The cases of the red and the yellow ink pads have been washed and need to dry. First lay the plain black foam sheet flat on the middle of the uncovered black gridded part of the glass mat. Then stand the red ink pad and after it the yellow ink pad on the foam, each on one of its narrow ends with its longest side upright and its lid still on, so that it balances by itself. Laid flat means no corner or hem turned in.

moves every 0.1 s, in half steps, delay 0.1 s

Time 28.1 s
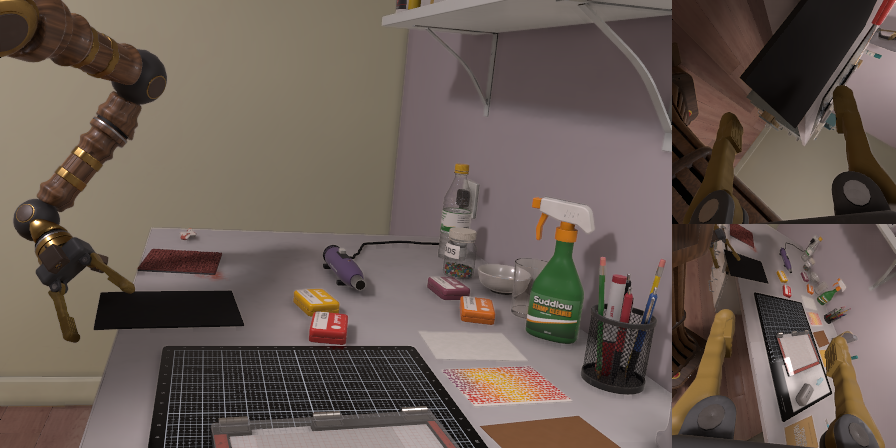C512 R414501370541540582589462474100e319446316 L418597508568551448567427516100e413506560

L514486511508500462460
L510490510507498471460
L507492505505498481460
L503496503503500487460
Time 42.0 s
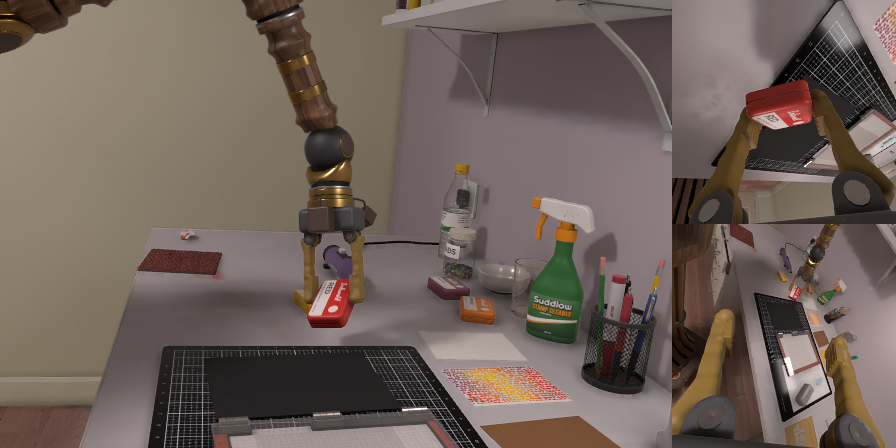C512 R414501371541540582589462474100e319446316 L507578485512596473587477457055e459460496

L500488462533524474500
L498490463533524474500
L498492463533524474500
L498494463533524474500
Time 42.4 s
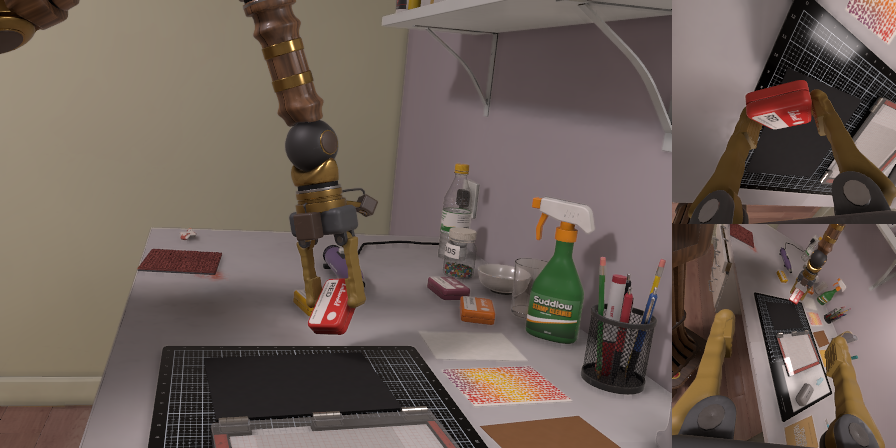C512 R414501370541540582589462474100e319446316 L507576478524596489576474440055e457455488

L498496466534522472500
L498496466534522472500
L497496464533524474500
L498498463533524474500e491532391
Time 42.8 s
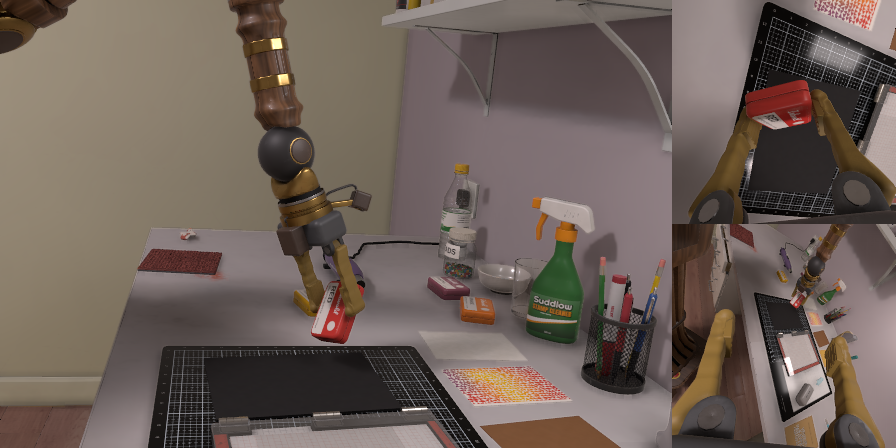C512 R414501370541540582589462474100e319446316 L508575470539592503562476425055e456453480

L498500463534524475500e488540384
L500500462534524472500e482546380
L498502463534524472500e477552377
L497502461533524474500e471556379
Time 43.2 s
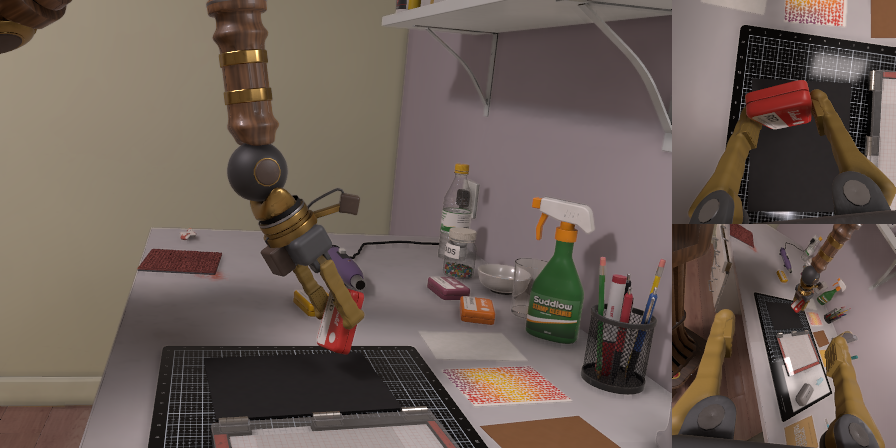C512 R414501370541540582589462474100e319446316 L509575463554583514547484413055e454456466

L498502463533522474500e469562386
L499502464531522475500
L499502470526518479500
L500502477520514484500
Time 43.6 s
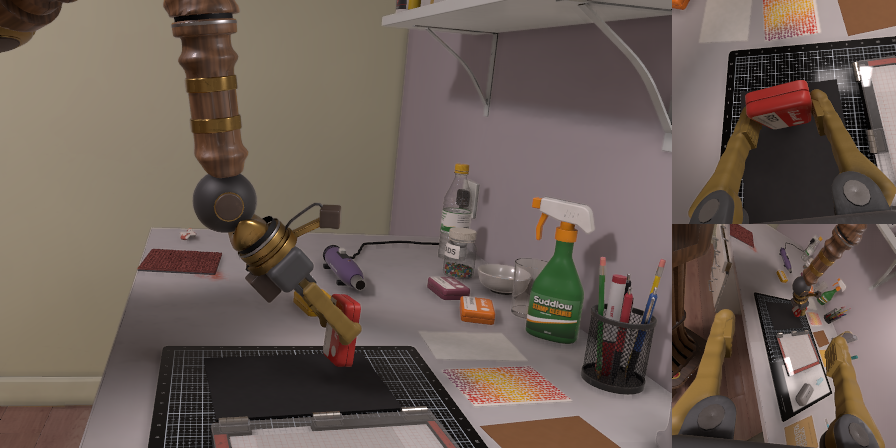C512 R414501370541540582589462474100e319446316 L509576455568570520533495406055e450462449

L499500486514510489500
hold
hold
hold
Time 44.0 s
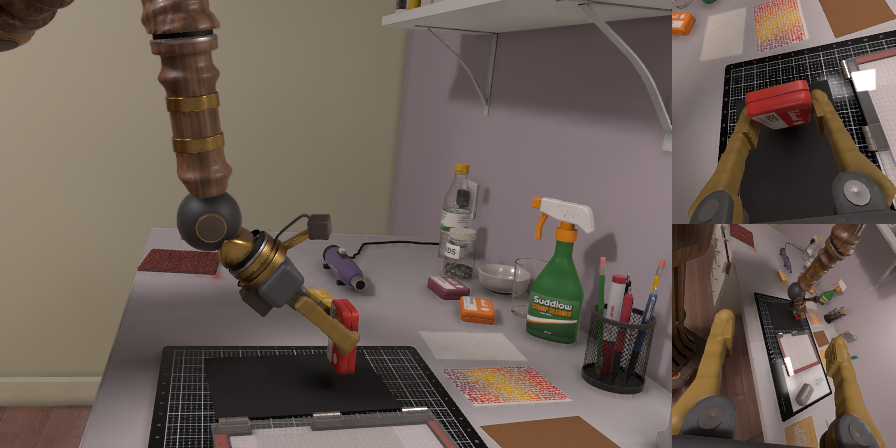C512 R414501370541540582589462474100e319446316 L509577452574564521527500404055e446467441

hold
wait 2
L495498509
hold
L496498508
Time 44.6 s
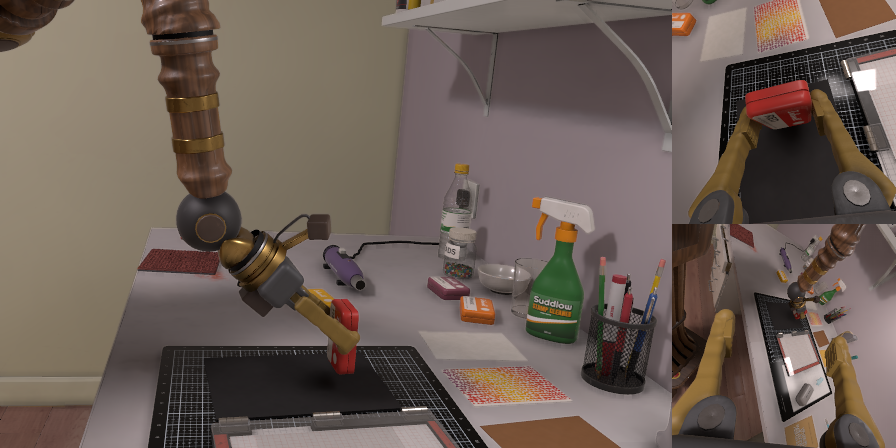C512 R414501370541540582589462474100e319446316 L509577453574564521527500404055e446467441

hold
hold
L497502505
L497506505
L498512504
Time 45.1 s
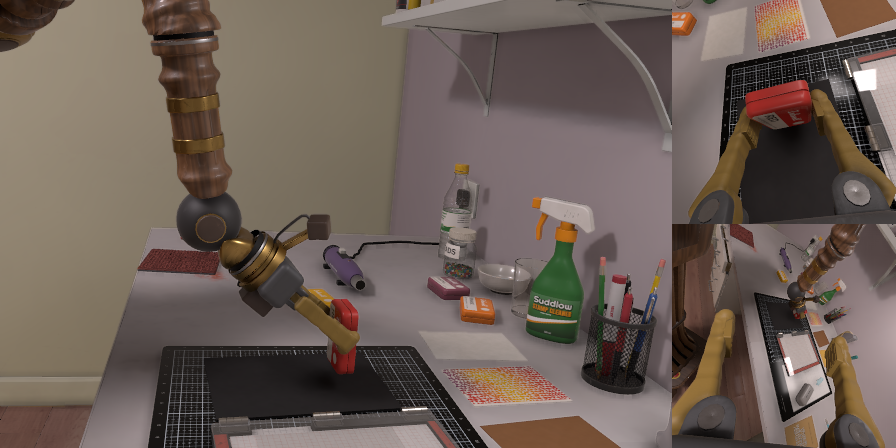C512 R414501370541540582589462474100e319446316 L509577453574564521527500404055e446467441

L498516504
L500520503
L500520503
L497516503
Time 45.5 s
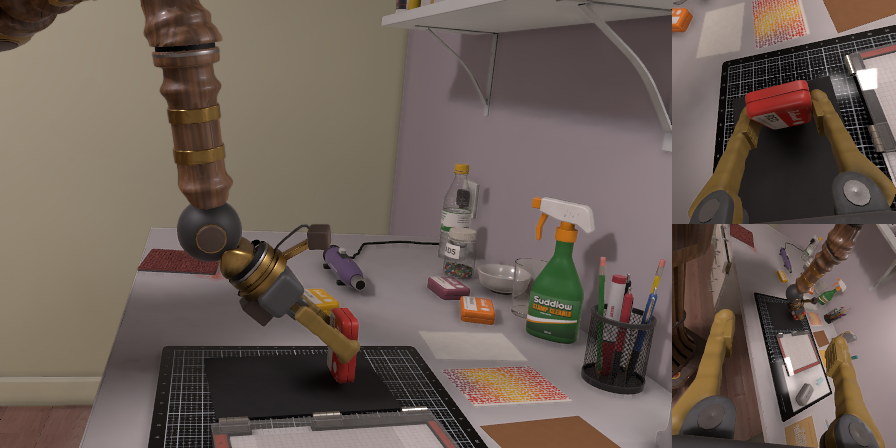C512 R414501370541540582589462474100e319446316 L509581453574564521527500404055e447471441

L497510503
hold
L497500505500500500521
hold
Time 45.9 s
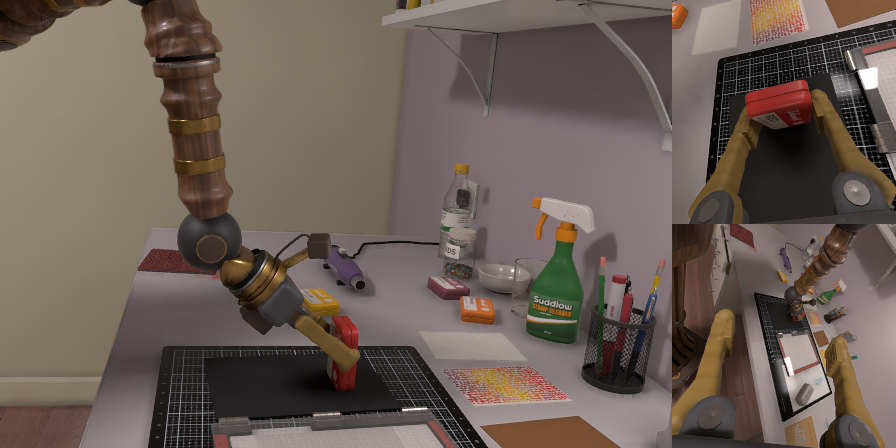C512 R414501370541540582589462474100e319446316 L509582452574564521527500404061e447472441

hold
hold
L497496505
L495488504
L491474502
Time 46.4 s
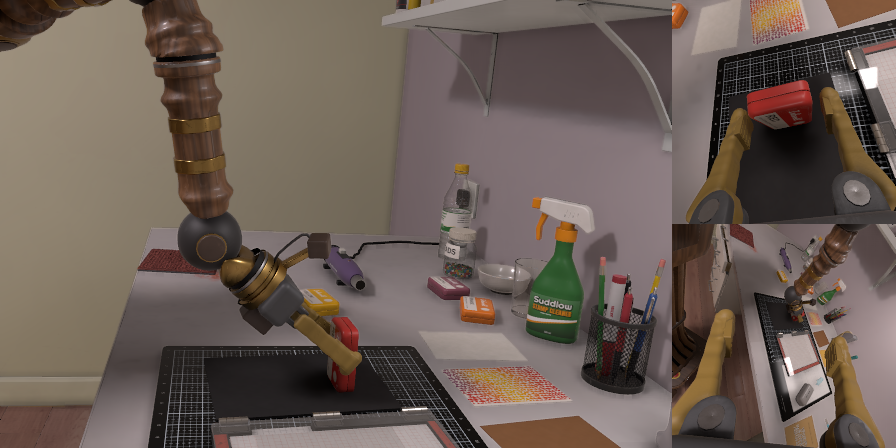C512 R414501370541540582589462474100e319446316 L509582452574565521527500404076e447472441

L486452501
L480430501
L478418505503502503500
L479416512503504507500
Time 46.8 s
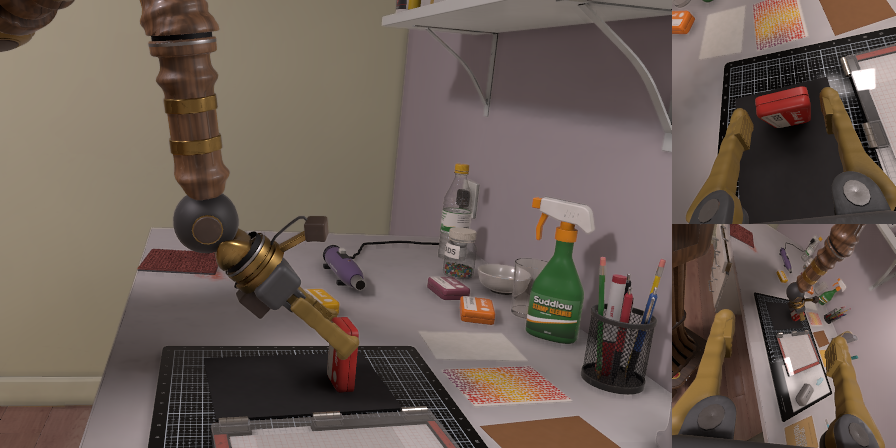C512 R414501370541540582589462474100e319446316 L507574452574565520526500404076e444462441

L482432525507510515500
L486452540511514520500
L492476553514520527500
L494492562517522533500
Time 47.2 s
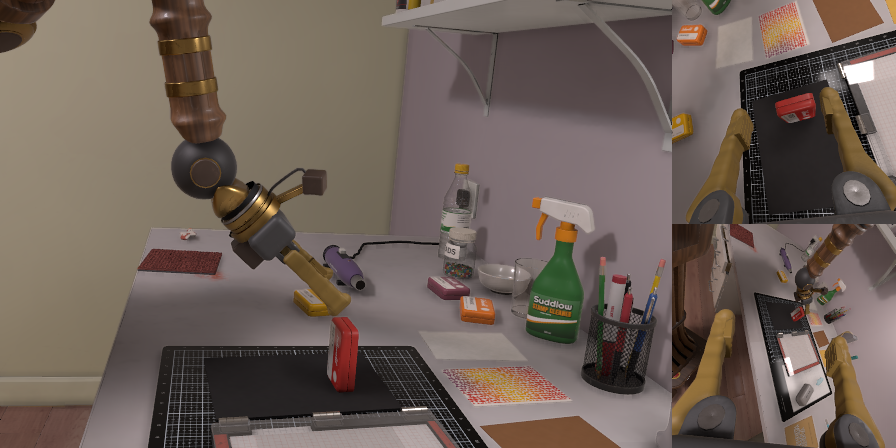C512 R413501370541540582589462474100e319446316 L505563454570569519521505402076e442452445

L495502566517524537500
L494504569517526537500
L494506569519526536500
L494506569519526536500
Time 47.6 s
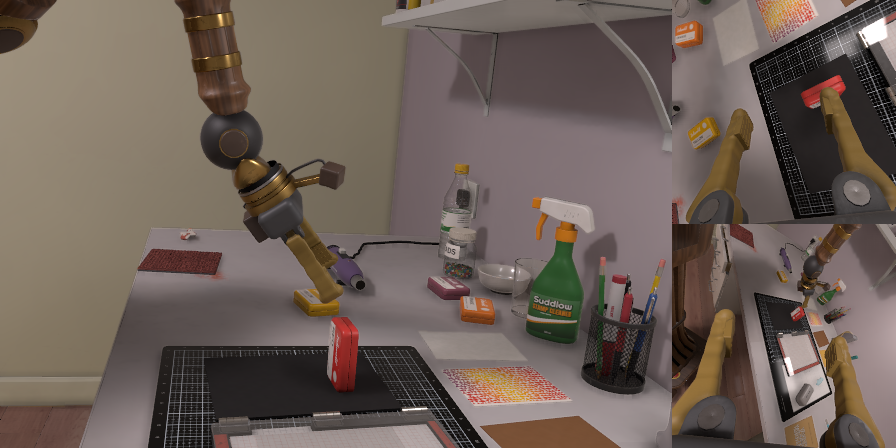C512 R414501370541540582589462474100e319446316 L504563464557581517504517402076e444446453

L493508568519526536500
L493508568517526537500
L491510569517526537500
L494512569517526537500
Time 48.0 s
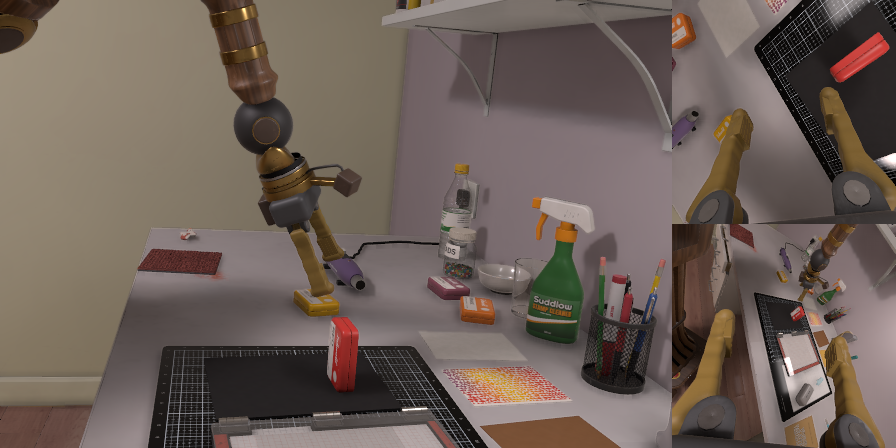C512 R414501370541540582589462474100e319446316 L504565475541589518483527405076e447446459

L494512569519526536500
L494512569518526535500
L493512568518526535500
L495514566518526535500
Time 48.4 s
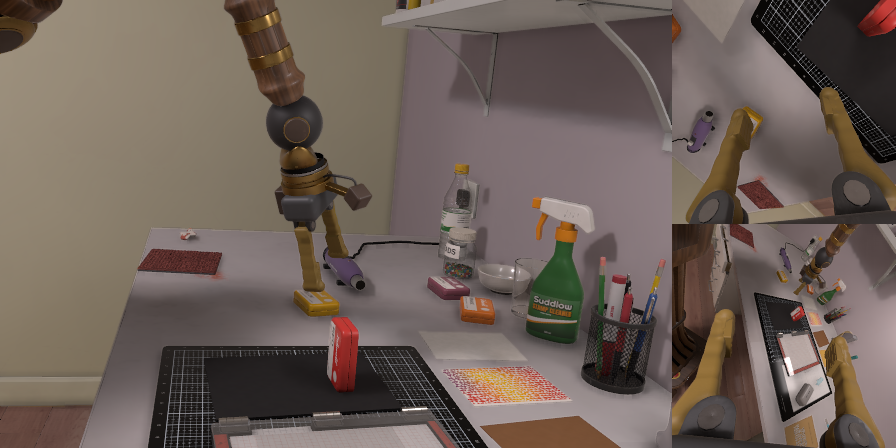C512 R414501370541540582589462474100e319446316 L503567486524595522462530412076e450449462

L493516568519526536500
L496516568519526536500
L493518568517526537500
L494518569517526537500
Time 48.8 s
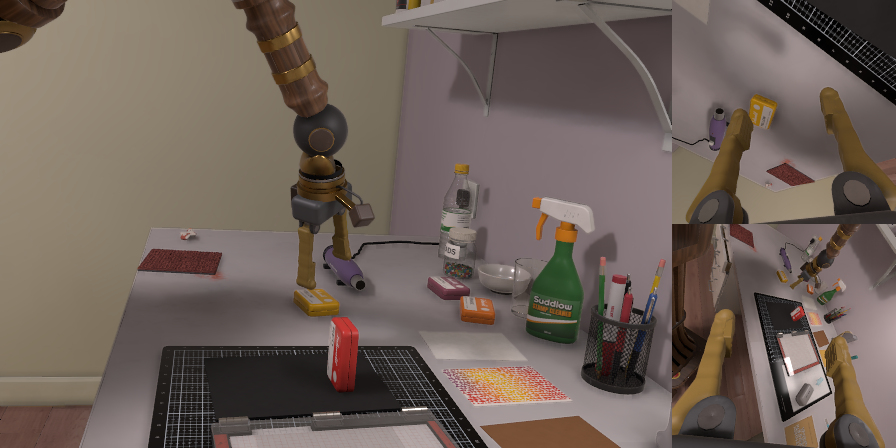C512 R414501370541540582589462474100e319446316 L503570497507595530442529423076e454456464

L493518568516526536500
L495520566518526535500
L495520566518526535500
L495522566519528536500
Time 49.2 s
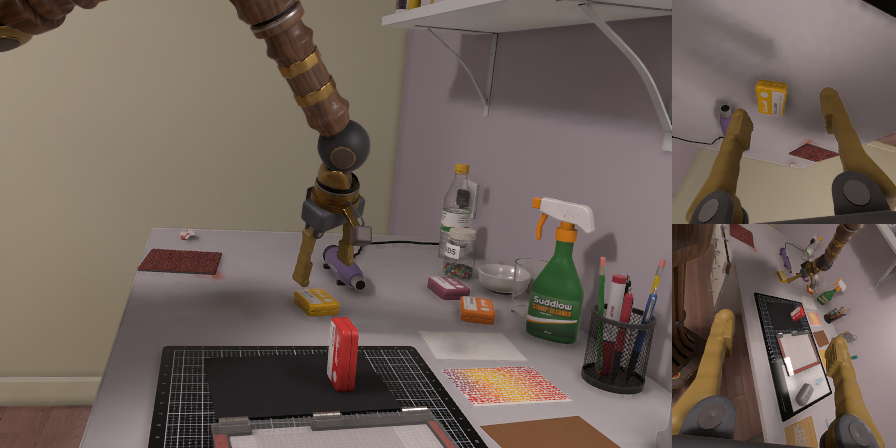C512 R414501370541540582589462474100e319446316 L502573509492591540426521436076e458465468

L493522568519528536500
L493524565518526535500
L494520559515522531500
L495518551513520526500
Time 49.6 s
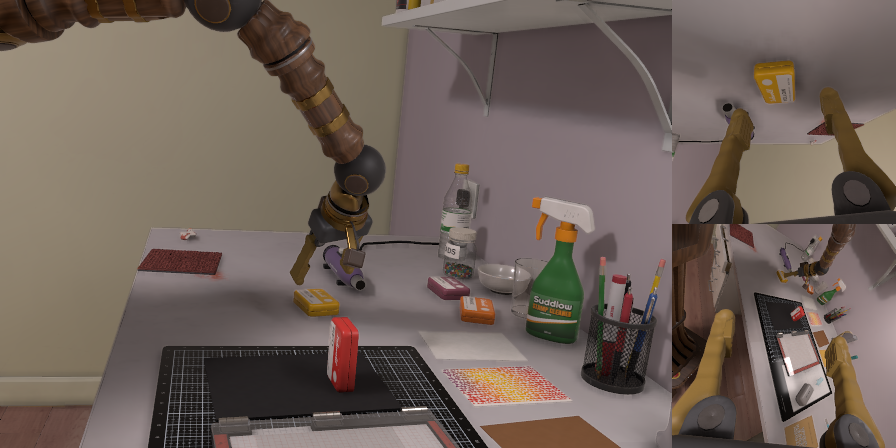C512 R414501370541540582589462474100e319446316 L502578521479582553412508453076e462480473

L495512535510514518500
L493506523506510511500
hold
L494500505501502502500
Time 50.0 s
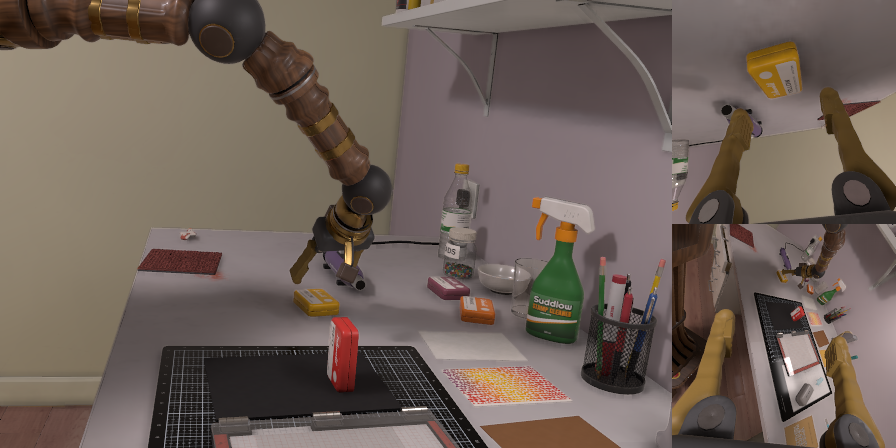C512 R414501370541540582589462474100e319446316 L502581527475577559408501460076e462485474

hold
L496498501
hold
hold
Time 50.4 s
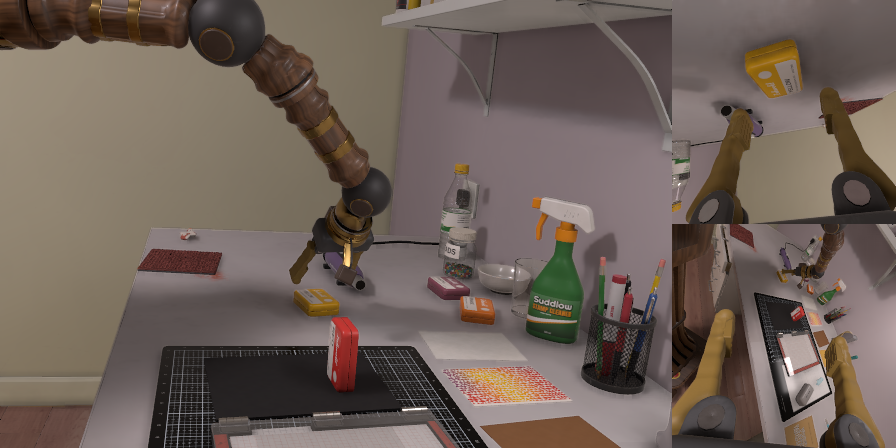C512 R414501370541540582589462474100e319446316 L502581527475576560408500461076e462486474

hold
hold
L496498498
hold
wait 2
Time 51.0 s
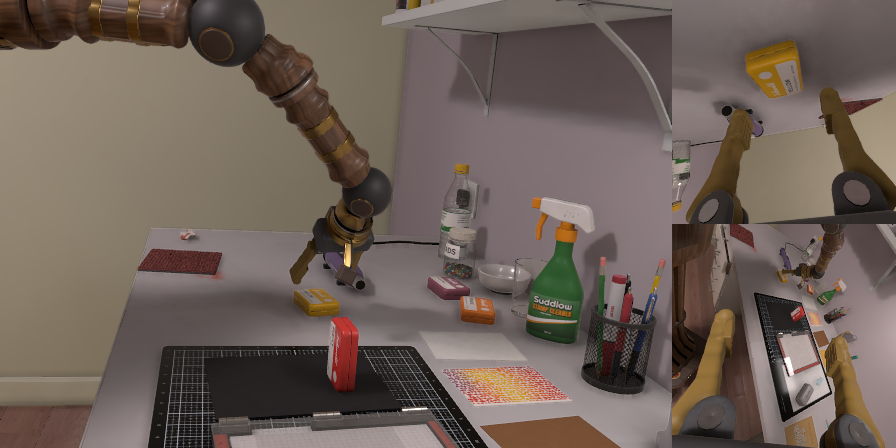C512 R414501370541540582589462474100e319446316 L502581527475576560408500461076e462486474

hold
L495504504
L494514505
L494528508
L492542509
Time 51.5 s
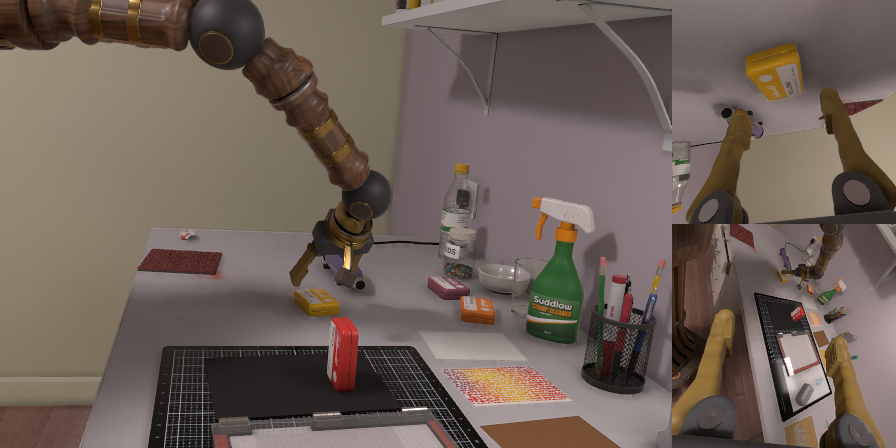C512 R414501370541540582589462474100e319446316 L502582527475576560408500461076e462487474

L492548509
L492548509
L494536508
L494524505
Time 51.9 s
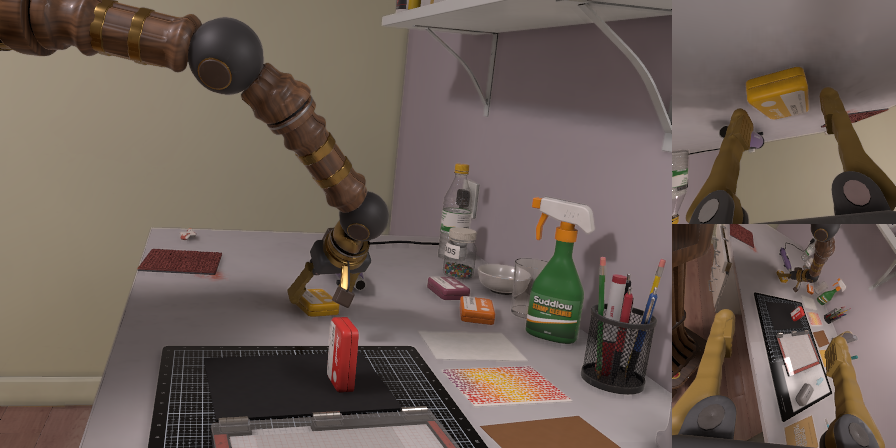C512 R414501370541540582589462474100e319446316 L501592529474576560408500461076e462496477

L494510502
L493502501500500500474
hold
L494494502
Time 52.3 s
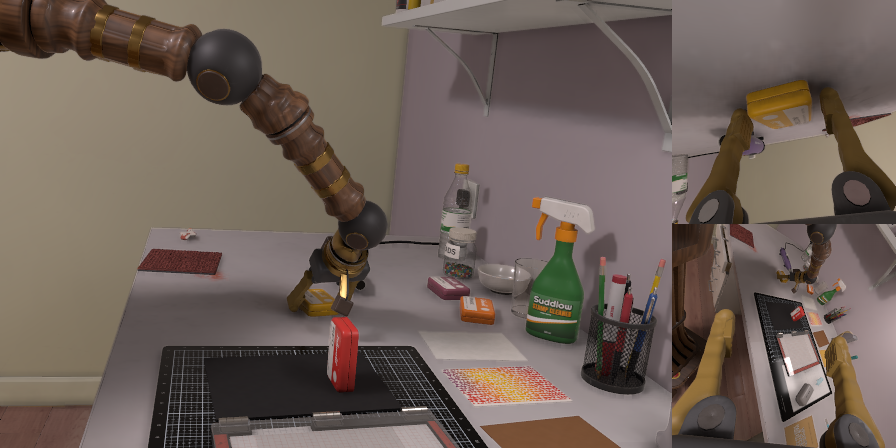C512 R414501370541540582589462474100e319446316 L501593529474576560408500461072e462498478

hold
hold
L494486502
L494478499
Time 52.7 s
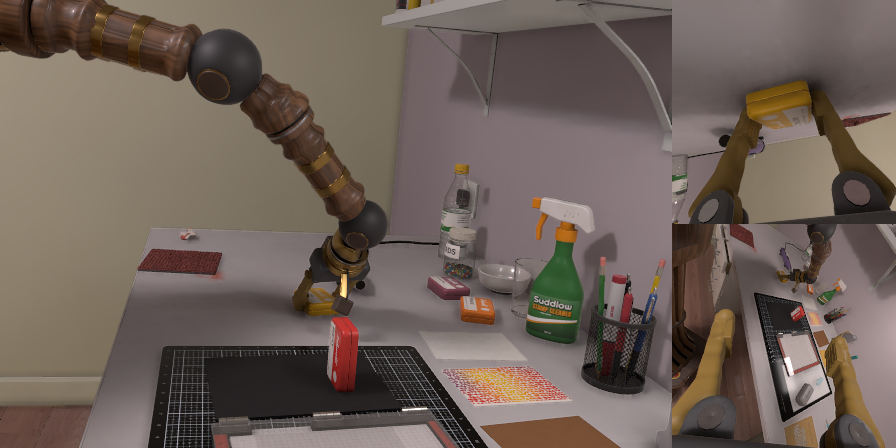C512 R414501370541540582589462474100e319446316 L501593529474576560408500461055e462498478

L493462495496500498490
L494450489493500498500
L491446476486502496500
L488448460477502493500
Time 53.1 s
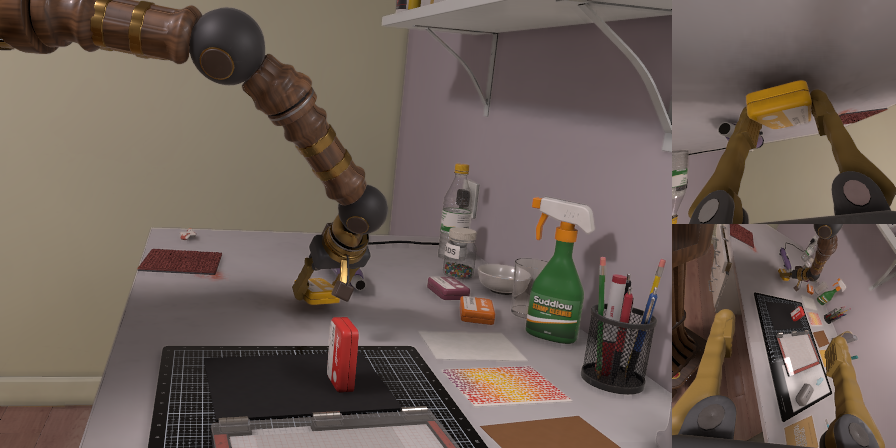C512 R414501370541540582589462474100e319446316 L501587528475578558408500461055e462491477

L483458444467504491500e497428493
L479466432460504489500e494424505
L477476424456506487500
L477480421453506487500
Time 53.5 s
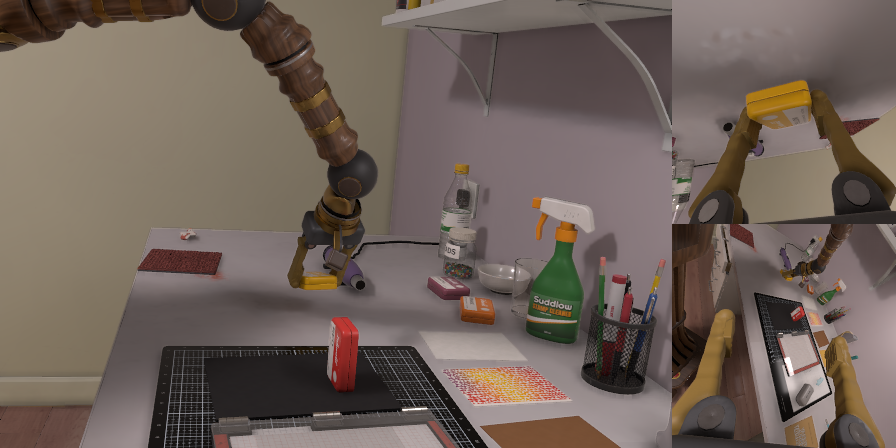C512 R414501370541540582589462474100e319446316 L499580518481589542407498464055e462475476

L477482421453506487500
L477484421453504487500
L477484421453504487500
L477486421453504487500
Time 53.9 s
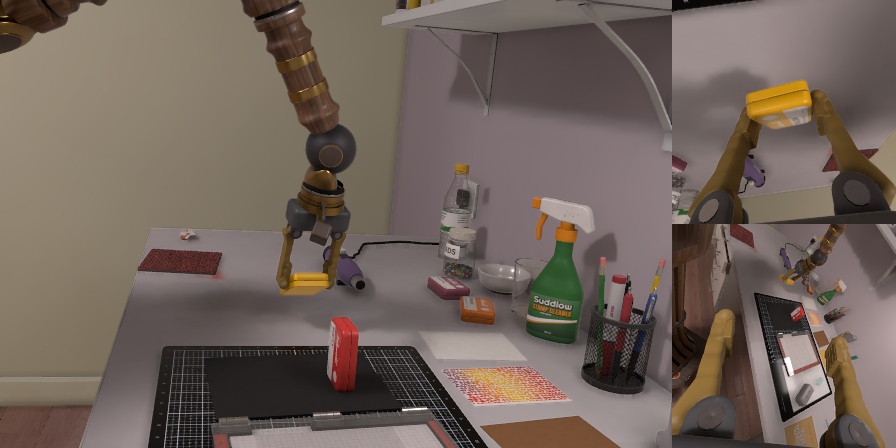C512 R414501370541540582589462474100e319446316 L495578504490598516405496468055e459460485

L477488421453506487500
L477490421453506487500
L478490422453506487500
L478492422452506485500
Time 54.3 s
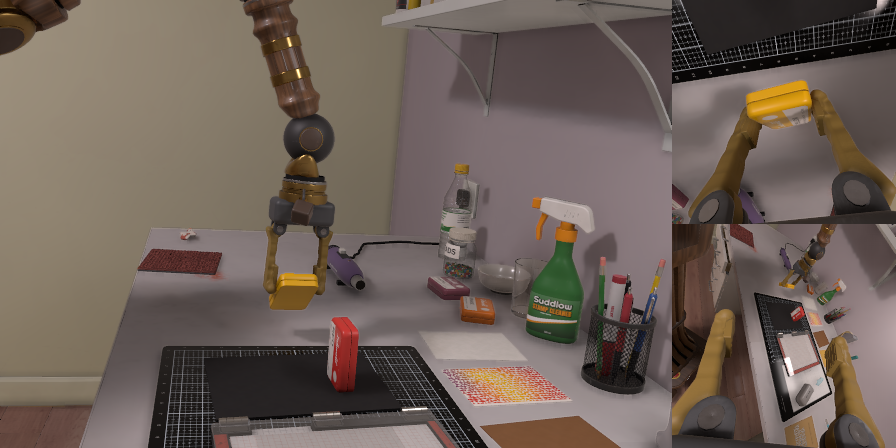C512 R414501370541540582589462474100e319447316 L492576490498599489404495472055e455453500

L478492422452506485500
L477494421452506485500
L478494422453504487500
L477496424453504487500
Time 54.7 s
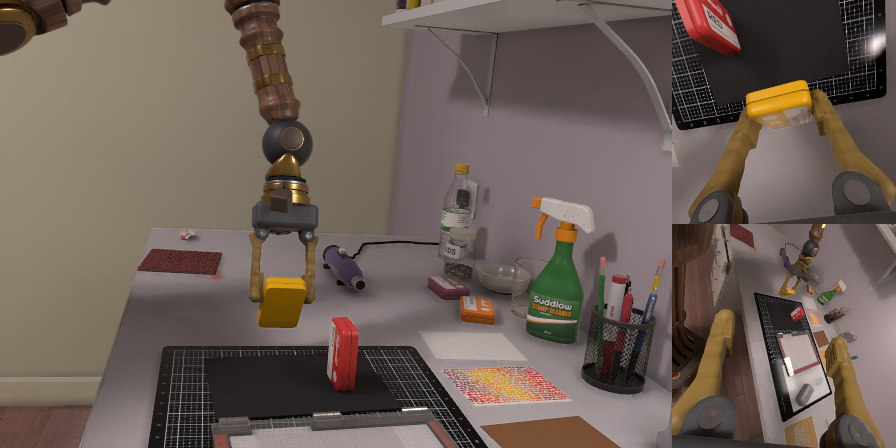C512 R414501370541540582589462474100e319447316 L488576475505592461403496477055e452457518

L475498425453504487500
L475498428453506487500
L477498436457506486500
L481498445461504487500
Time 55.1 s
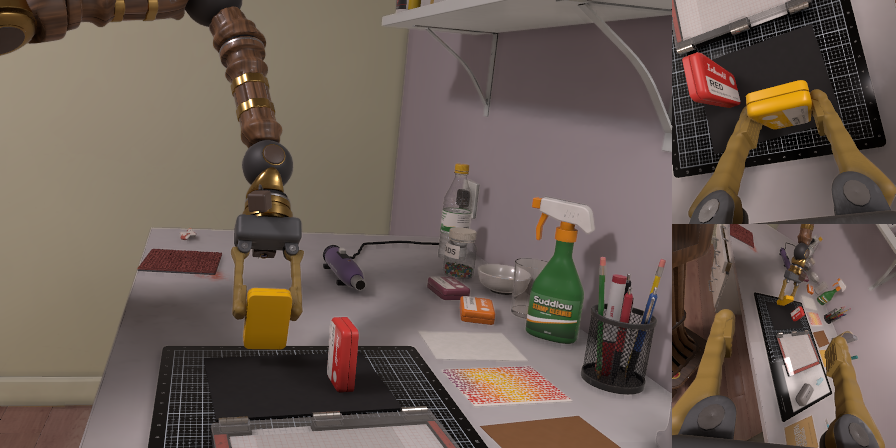C512 R414501370541540582589462474100e319446316 L484576459510575435402498482055e446477537

L486500460471502490500
L488500476479500494500
L491498489
hold
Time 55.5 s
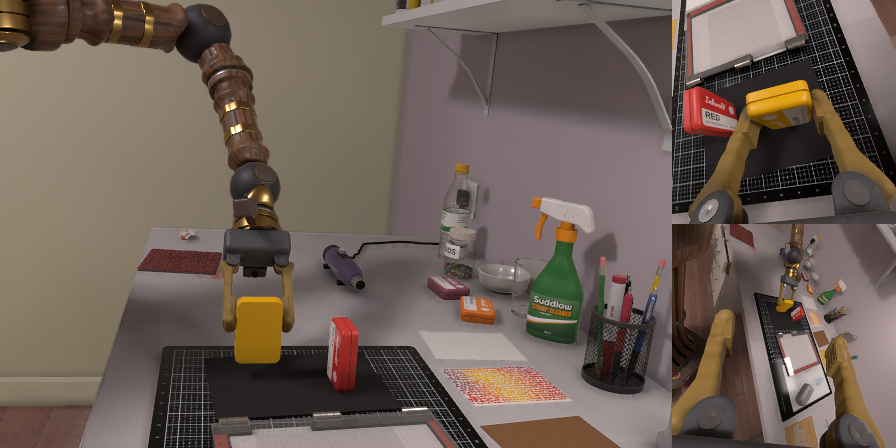C512 R414501370541540582589462474100e319446316 L483577454513565425401500483055e443487542

hold
hold
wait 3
L497496505
hold
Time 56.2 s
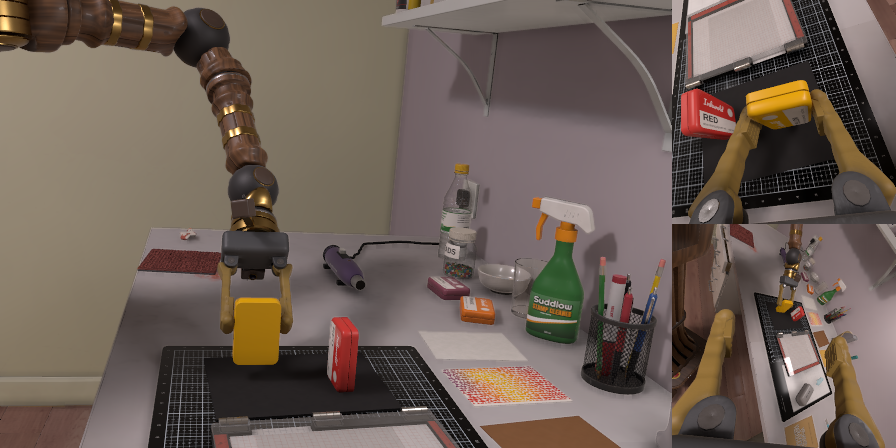C512 R414501370541540582589462474100e319446316 L482577453513564425401500483055e442488542

hold
L497498503
L497502503
L498510501
L500516503
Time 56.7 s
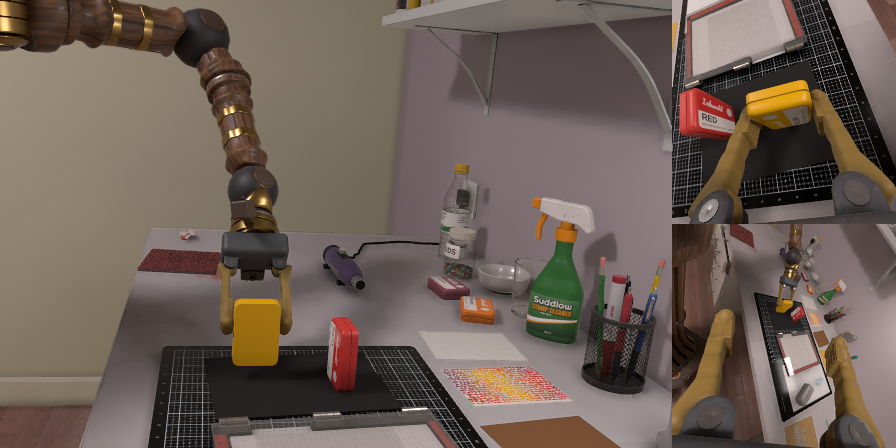C512 R414501370541540582589462474100e319446316 L482577453513564425401500483055e442488542

L500520503
L500518503
L498514501
L498508501
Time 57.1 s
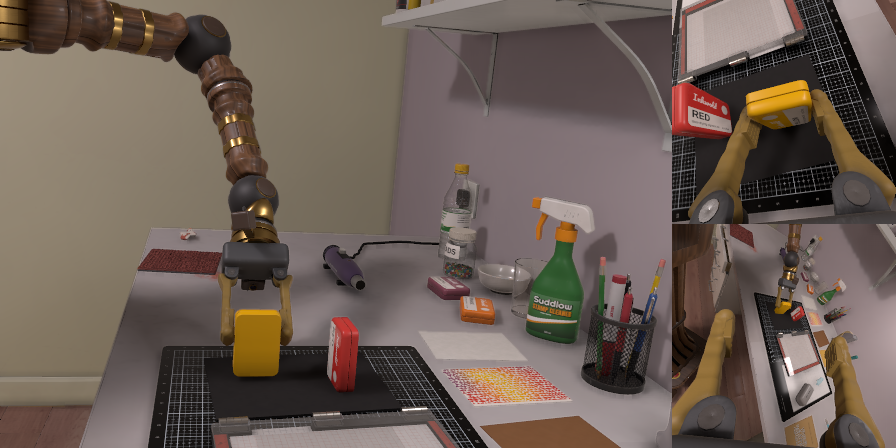C512 R414501370541540582589462474100e319446316 L483581453513565425401500483055e443491541

hold
L497500503500500500521
hold
hold
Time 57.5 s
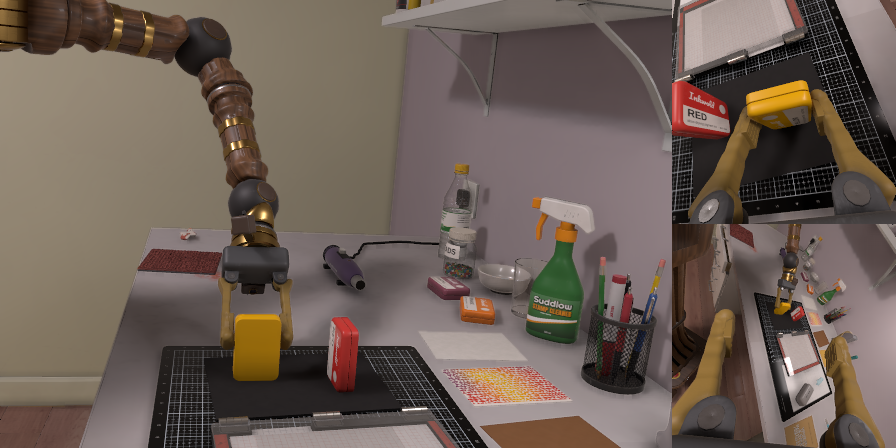C512 R414501370541540582589462474100e319446316 L483582453513564425401500483061e443492541

hold
L497496503
L497488505
L496474508
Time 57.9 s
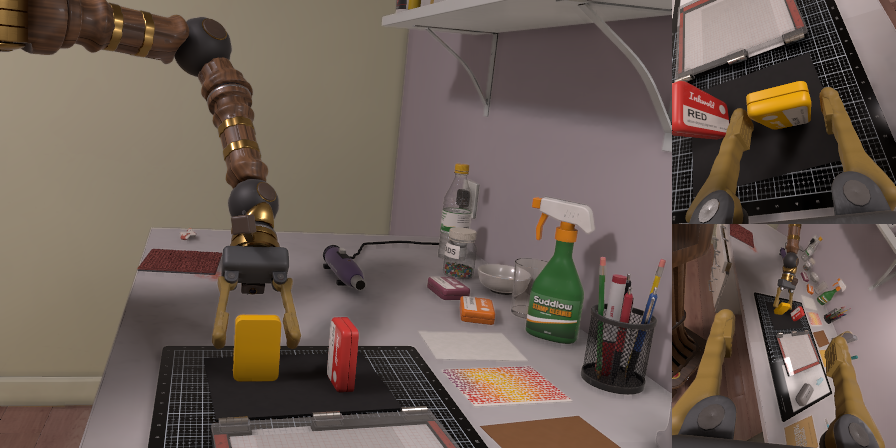C512 R414501370541540582589462474100e319446316 L483582453513564425401500483076e443492541

L495448517
L495422525
L492414532
L491418533
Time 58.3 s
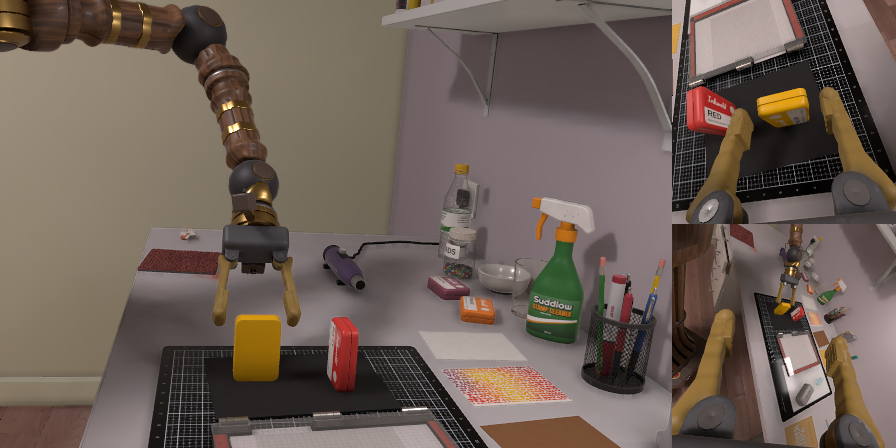C512 R414501370541540582589462474100e319447316 L482573455513564424401500483076e441487544

Re533504499 L489424534503502500500e491444505
L489428537e493440501
L487430541e493436498
L485434545e490436498
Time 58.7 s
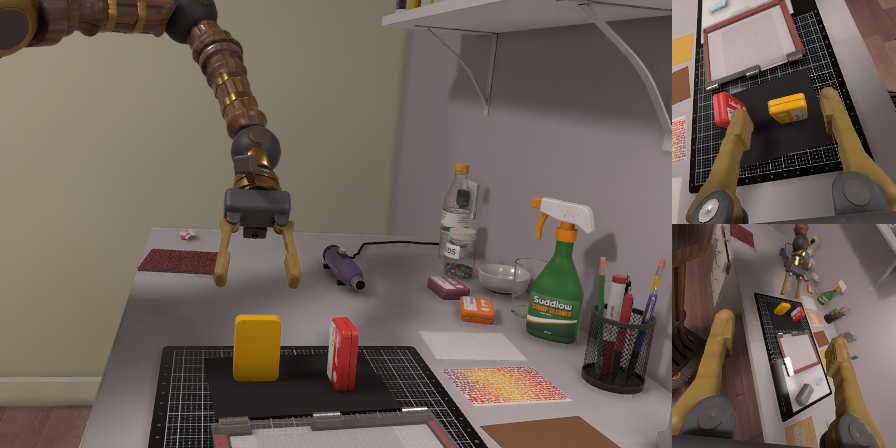C512 R414501370541540582589462474100e319446316 L481562459512565425401500484076e436479548

L487436547502500499524e496430488
L487440547501502502500e506414469
L487442547e513404453
L489454537500500500500e516424453
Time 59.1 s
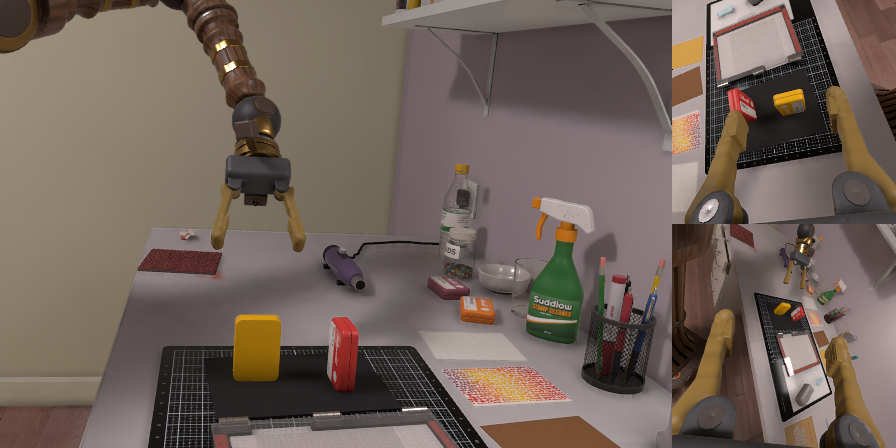C512 R414501371541540582589462474100e319446316 L480553466512566425401499484097e432466549

L493470523499500498500e519458464
Le523488474
hold
hold
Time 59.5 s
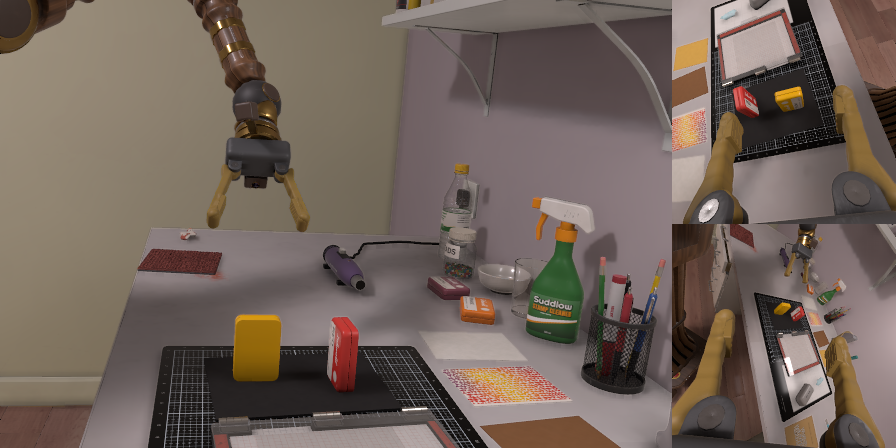C512 R414501370541540582589462474100e319446316 L480548469512565425401499484100e431455544

hold
hold
hold
hold
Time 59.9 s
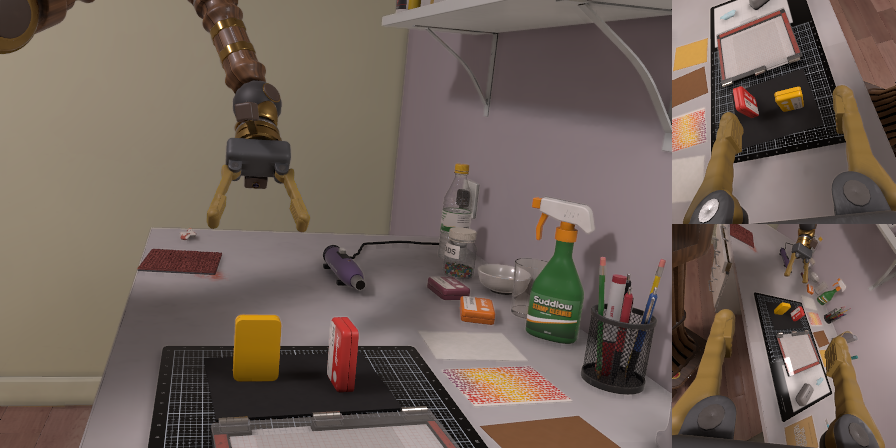C512 R414501370541540582589462474100e319446316 L480548469512565425401499484100e431455544

hold
hold
hold
hold
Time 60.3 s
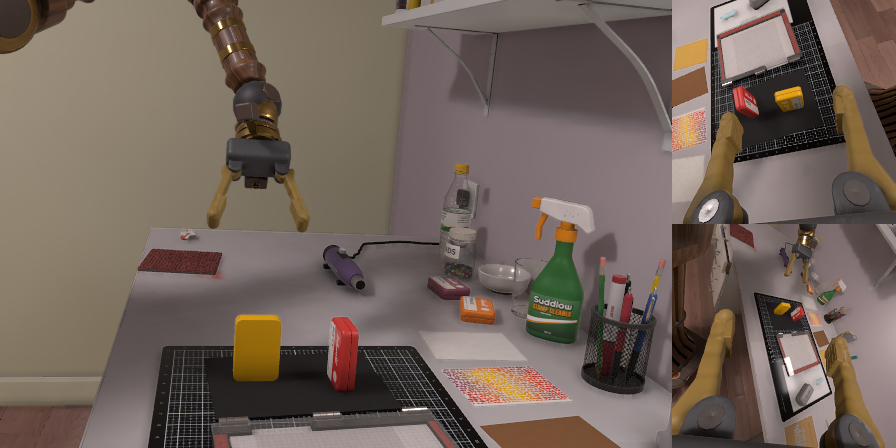C512 R414501370541540582589462474100e319446316 L480548469512565425401499484100e431455544

done
